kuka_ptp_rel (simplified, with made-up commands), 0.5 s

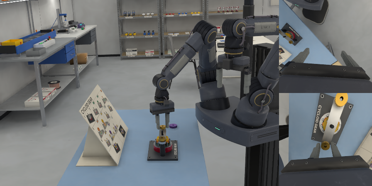R joints -62 58 -54 105 35 47 90, 422 -47 103, 0 0 -100, 100 -9 0, 36. L joints -21 -11 -22 97 -24 93 16, 311 351 382, 0 0 -100, -31 95 0, 110. Torso joints 583. Base. Camera 1111 1427 775, -35 -89 -29, -92 38 -5

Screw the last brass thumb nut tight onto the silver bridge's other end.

R: PTP_REL {A1 8.58, A2 -7.38, A3 14.08, A4 0.11, A5 -18.27, A6 -4.93, A7 -44.95}
L: PTP_REL {A1 0.00, A2 -0.07, A3 0.01, A4 0.11, A5 -0.03, A6 -0.05, A7 0.03}
